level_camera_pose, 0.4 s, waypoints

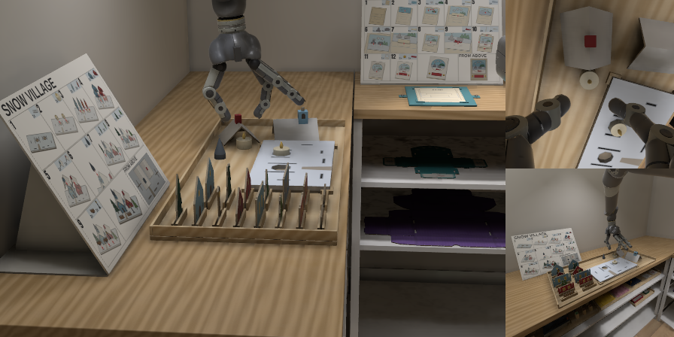R -33 432 1764, 9 100 1, 99 -9 13, 50, tips 0 -38 176, 30 125 156, 0 35 178, -30 125 156. Base. Camera 531, -1 31 95, 100 2 0
R492608691509600501599491513050t500500500i500500500m500500500r500500500 B500500500

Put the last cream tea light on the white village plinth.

R492614694513599501599487501050
